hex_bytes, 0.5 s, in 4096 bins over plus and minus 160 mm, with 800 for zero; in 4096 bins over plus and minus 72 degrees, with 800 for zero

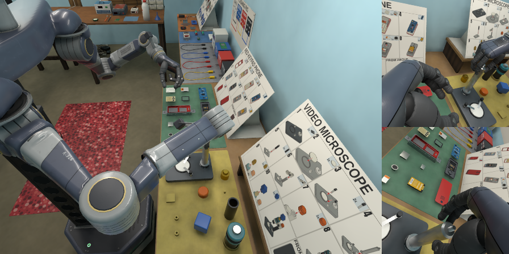R 59 573 498, 0 100 0, 3 0 100, 31, tips 15 24 124, 24 70 126, 6 70 125, -10 40 66, -22 39 60. L -83 490 735, -5 58 -82, -100 1 6, 30, tips 15 -24 124, 24 -69 126, 6 -69 125, -10 -40 66, -22 -39 60. Base. Camera 739, 0 71 71, 100 -1 0

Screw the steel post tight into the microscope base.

801808805806805320AD1800800800800800800800800800800800800800800800800800800800800800AFE800800800800800800800800800800800800800800800800800800
